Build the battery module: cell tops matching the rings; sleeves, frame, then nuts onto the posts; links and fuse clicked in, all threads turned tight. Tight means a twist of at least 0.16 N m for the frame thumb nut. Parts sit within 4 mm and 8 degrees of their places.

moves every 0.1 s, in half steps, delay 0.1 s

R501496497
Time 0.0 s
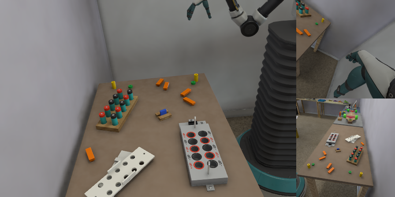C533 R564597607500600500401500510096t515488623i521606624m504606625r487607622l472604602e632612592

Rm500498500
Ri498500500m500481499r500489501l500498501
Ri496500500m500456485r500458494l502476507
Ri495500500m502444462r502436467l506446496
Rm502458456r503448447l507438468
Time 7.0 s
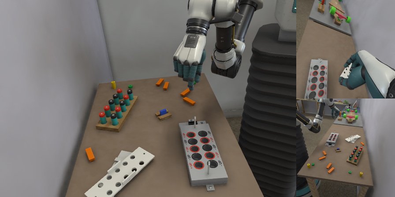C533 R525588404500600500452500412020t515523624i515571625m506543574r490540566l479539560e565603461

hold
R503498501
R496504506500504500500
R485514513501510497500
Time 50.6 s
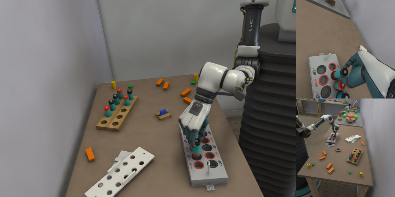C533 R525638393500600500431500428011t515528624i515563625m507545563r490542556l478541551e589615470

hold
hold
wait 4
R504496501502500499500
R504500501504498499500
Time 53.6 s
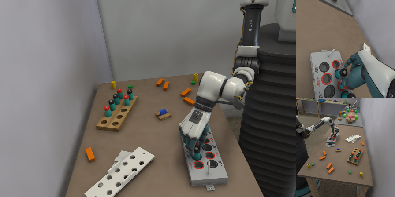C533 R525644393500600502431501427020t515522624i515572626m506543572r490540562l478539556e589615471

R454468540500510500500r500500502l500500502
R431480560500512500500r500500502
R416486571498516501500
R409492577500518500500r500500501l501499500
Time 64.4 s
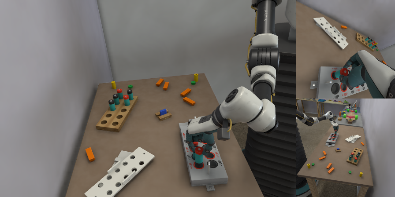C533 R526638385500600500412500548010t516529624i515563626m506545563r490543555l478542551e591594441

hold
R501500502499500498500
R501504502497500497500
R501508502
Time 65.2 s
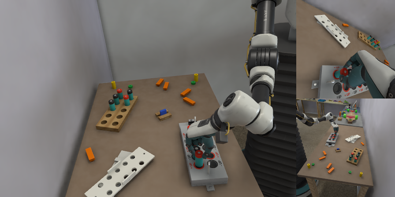C533 R525642385501600499412502548010t516529624i515563626m506545563r490543555l478542551e590594441

R503520501
R503510501
hold
hold
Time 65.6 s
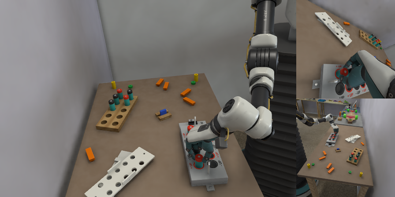C533 R525646385501600499412502548010t516529624i515563626m506545563r490543555l478542551e590594442

Rt500511497i502489496
R503494501t500504499i501496499
R503480501t500499500i500501500
R499466504t500497500i499503500
R490458520501502502500t500495500i499505500
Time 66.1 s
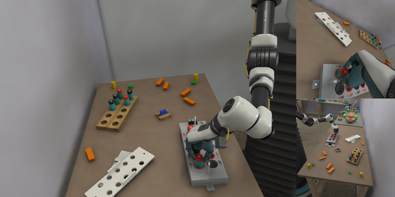C533 R525646385501600499412502548012t516528624i516564626m506545563r490543555l478542551e590595442

R478464543501506502500t500493500i500508500m500501503r500498504l500498504
R462474573502510499500t499497500i500505500m500499504r500499503l500499503
R449484592500514500500m500500507r500498507l501498506
R441490605500516500500m500500506r500499504l500499503
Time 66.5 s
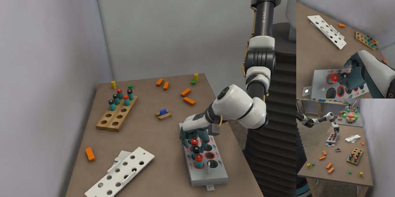C533 R521639392501600499414501551022t516522624i515572626m506545565r490541558l478540553e589598446

R440492607500516500500m500500506l500500503
R440492607502516499500m500499504r500500502l500500502
R442494607502516499500m500499503r500500502
R442494607503516501500r500500502
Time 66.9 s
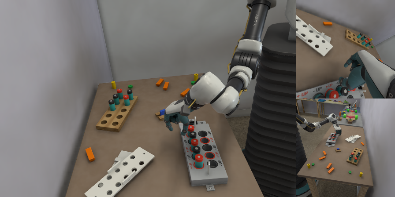C533 R509638413501600499420501560020t515522624i515572626m506544572r490540563l478540557e580605459

R440494609501516502500r500500502l501500501
R440494607501516502500r500500502
R442494607500516500500l500500501
R441494605502516499500
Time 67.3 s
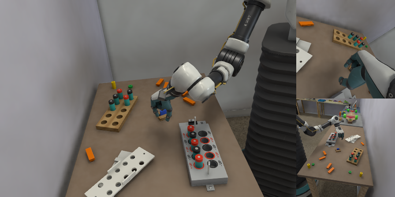C533 R497638434500600499427501568020t515522624i515572626m506543574r490540565l479540559e570607475

R440494607502518499500
R440494607500518500500
R440494607501516502500
R440492607501516502500
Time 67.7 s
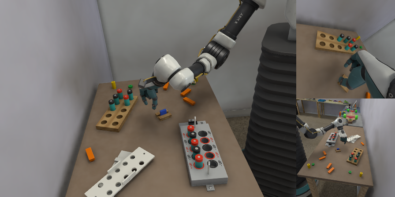C533 R485638455501600499435501576020t515522624i515572626m506543574r490540566l478540559e559604491

R442492609501516502500
R442492607500516500500
R441494605500516500500
R442498602502516499500
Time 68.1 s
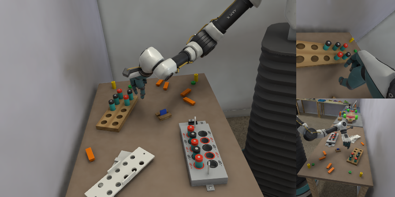C533 R473637476500600499444501583020t515522624i515572626m506543574r490540566l478540559e550597508

R449502596503514501500
R462508571501510502500
R477510545501506502500
R492508519500504500500
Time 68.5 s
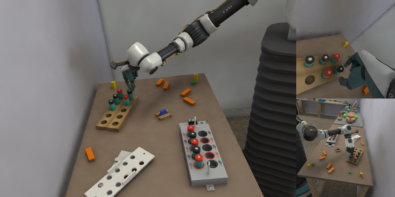C533 R462638495500600500452500588020t515522624i515572626m506543574r490540566l478540559e545589516

hold
hold
hold
hold
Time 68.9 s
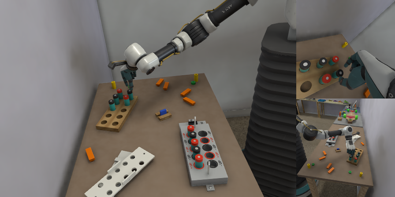C533 R461640497500600500453500588020t515522624i515572626m506543574r490540566l478540559e544588516

R502510499
R501524497
R503534497
R504530499501498502500
R504520499
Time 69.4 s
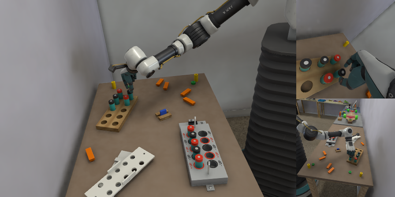C533 R461644497500600500453500588020t515522624i515572626m506543574r490540566l478540559e545590513

hold
hold
Rt500505500i500494500
hold
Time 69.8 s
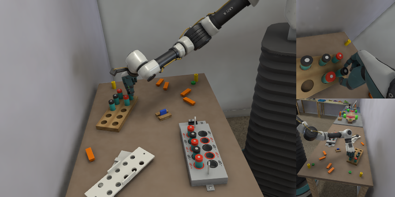C533 R461647497500600500453500588020t515522624i515572626m506543574r490540566l478540559e546592512

Ri500494500
R503496501t500504500i500493499
Rt500504500i500493499
Rt500499500i500498499
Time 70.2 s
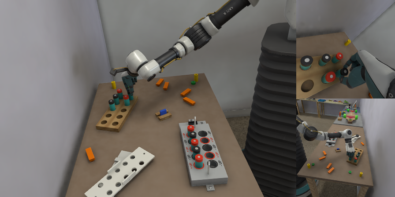C533 R461647497500600500453500588012t515527624i515565626m507543574r490540566l478540559e546592512

Rt500505498i501494498r500500499
Rt501511497i502489497m500500497r500500497l501500498
Rt501515496i502486496
R502496499m500500497r500500497l501501497
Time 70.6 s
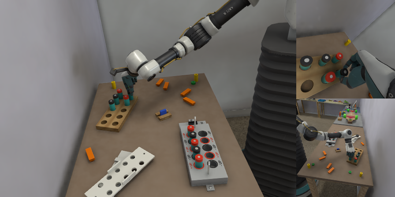C533 R461647497500600500453500588011t515527624i515563625m507543573r490540565l478540559e546592512

Rt501514496m500500497r500500497
Rm500500497l500500498
Rm500500497r500500497l500500498
Rm500500497l500500498
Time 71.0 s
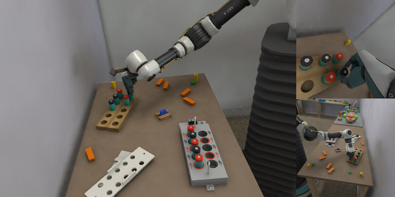C533 R461647497500600500453500588010t515528624i515563625m507544569r490540561l479540556e546592512

R504488499m500500497r500500497l500501498
R504474499
R507454496500498500500m500500497r499501498l500501498
R513436488500496500500
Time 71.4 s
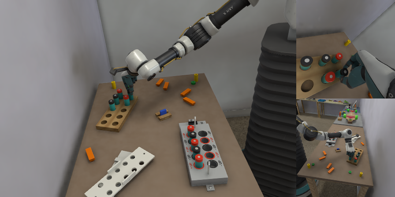C533 R461646497500600500453500588010t515528624i515563625m507544566r491540558l479541553e546591513

R527430466500488500500
R546438439500478500500m500501499r500501499l500500499
R564456419499470498500
R572472410499464498500
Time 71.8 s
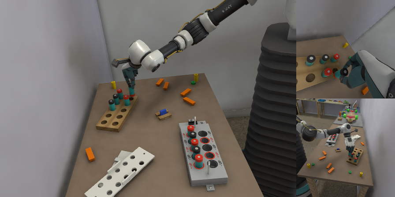C533 R465634491499600500446500584010t515528624i515563625m507544563r490541557l478542552e545588519

R574482409500462500500r500502499
R574488409500460500500
R573488412500460500500
R570486417499460498500
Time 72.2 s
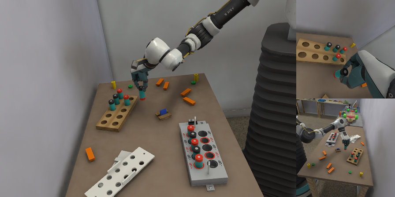C533 R479630473499600500427499568011t515528624i515563625m507545563r490543556l478541551e551595517

R568486424499458498500
R564488429500458500500
R562490436500460500500
R560488439500460500500
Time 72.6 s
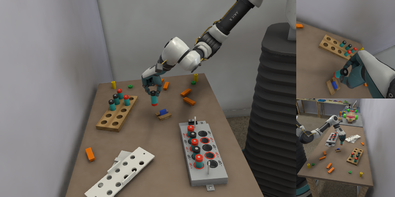C533 R492628458500600500411500545011t515528624i515563625m507545563r490543556l478541551e559604510

R558488444500458500500
R557488448500458500500
R554490451499458498500
R553490456499460498500
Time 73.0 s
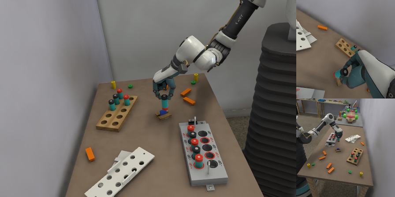C533 R503626447499600501402499518011t515528624i515563625m507545563r490543556l478541551e568610505

R551490456500458500500
R552490460498460501500
R550490461498460501500
R551490463499458498500
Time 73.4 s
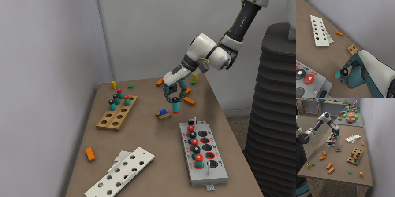C533 R513625438499600500400499490011t515528624i515563625m507545563r490543556l478541551e575614501

R548490466500458500500
R547490468500460500500
R547492468500460500500
R548494468499458498500
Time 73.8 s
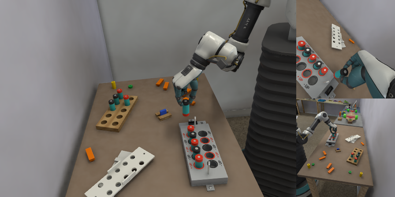C533 R522624431499600500407500463011t515528624i515563625m507545563r490543556l478541551e582617498

R547500468499458498500
R547514468500460500500
R541534472498464501500
R535560478498470501500
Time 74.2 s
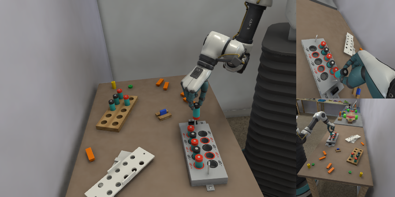C533 R531624425500600501421500439011t515528624i515563625m507545563r490543556l478541551e588618496

R523568486499480498500
R511556494
R504532499500498500500
hold
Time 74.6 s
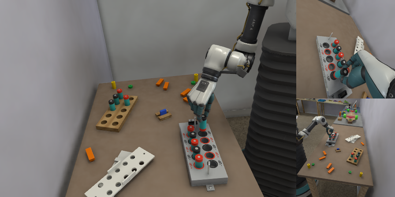C533 R536636422500600500431500428011t515528624i515563625m507545563r490543556l478541551e594620499

hold
hold
R501500497
R501504496
R503510495
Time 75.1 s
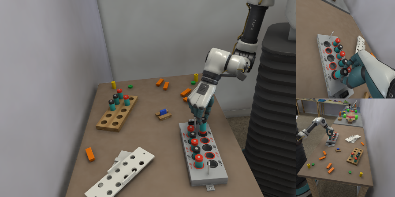C533 R536639422500600500431500428011t515528624i515563625m507545563r490543556l478541551e595620500

R501512497
R502520499
R502524499
R502526499
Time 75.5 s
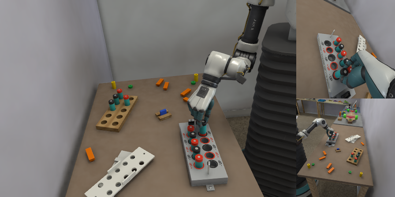C533 R536642422500600500431500428011t515528624i515563625m507545563r490543556l478541551e596620500

R502522499
R503514501
hold
hold
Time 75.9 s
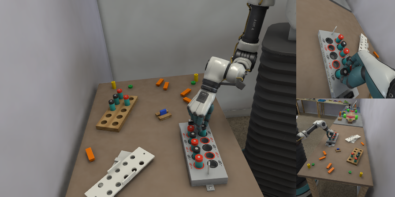C533 R536647422500600500431500428011t515528624i515563625m507545563r490543556l478541551e597620501

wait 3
R501498497t502514496
hold
R501500497
hold
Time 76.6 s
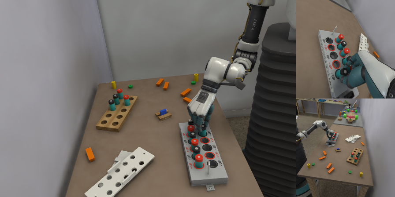C533 R536647422500600500431500428010t515528624i515563625m507545563r490543556l478541551e597620501

hold
Rt501510497i501490497
Rt500503499i500497499
R502498499t500499500i500501500
Rt500497500i500503500
Rt500495500i500505500
hold
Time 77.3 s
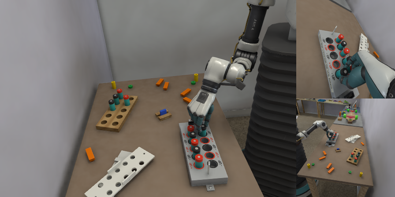C533 R536647422500600500431500428014t515526624i515565625m507545563r490543556l478541551e597620501

Rt500498500i500504500m500499503r500499502l500499501
Ri500503500m500500506r500496504l500499504
R501494497m500498507r500499505l500499503
R501482497m499500506r500499503l501499505
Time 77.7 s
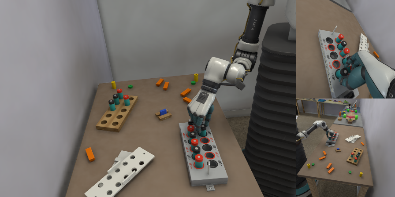C533 R536647422500600500431500428019t515523624i515570625m507544567r490541559l478540553e597620501

R498466501m499500505r500501505
R487448511500506500500t500500501m500500502l500500503
R470440524500516500500m500500502l500500502
R447448544501528502500m500500502r500500502
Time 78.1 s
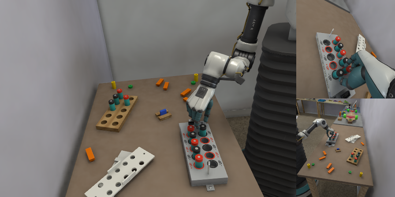C533 R534640423500600500429500429019t515523624i515571625m506543572r490541564l478540558e595620501

R428468559500536500500
R421486567500540500500r500499501l501500501
R419496568500542500500r500499501
R418500566501542502500
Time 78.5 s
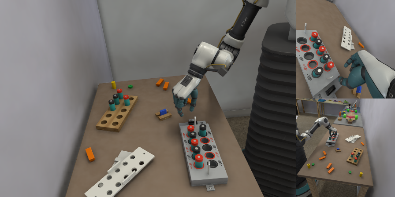C533 R520635434500600500414500448019t515523625i515571625m506543574r490541565l479540559e580615511

R420500565501542502500l500499501
R420498565500542500500
R420500565500542500500
R418498566500542500500
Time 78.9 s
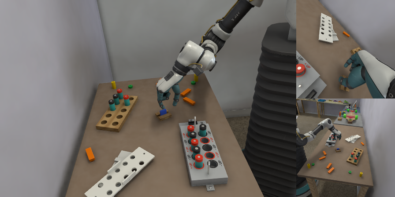C533 R504635448500600500403500475019t515523625i515571625m506543574r490540566l479539560e565605524

R420500565500542500500
R418498566501542502500
R420500565503542501500
R420498565503542501500
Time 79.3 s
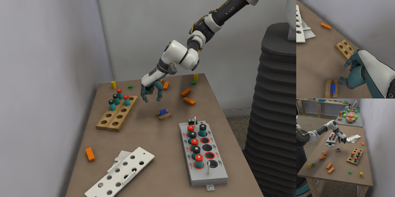C533 R487636461500600500400500503019t515523625i515571625m506543574r490540566l479539560e554593531

R420498565500542500500
R420500565500540500500
R418500566501540502500
R424504564501540502500
